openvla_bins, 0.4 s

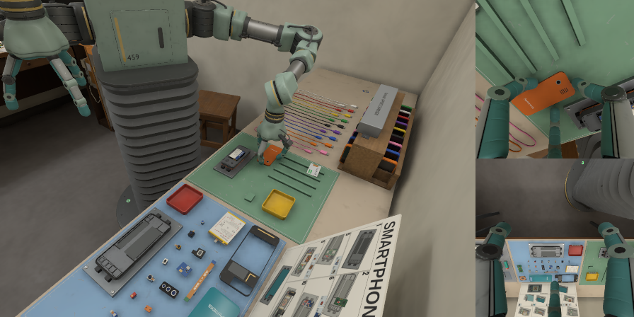R -368 -128 529, -6 76 65, 89 -25 37, 142, tips 0 -82 147, 71 41 147, -71 41 147. L 103 -12 891, -6 75 65, -55 52 -65, 62, tips 0 39 147, 34 -19 147, -33 -19 146. Base. Camera 584, 6 -76 -65

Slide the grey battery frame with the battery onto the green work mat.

128 128 128 128 128 128 255 128 128 128 128 128 128 128 128 128 117 113 111 127 127 129 125 128 132 128 130 127 128 125 127 128 128 128 128
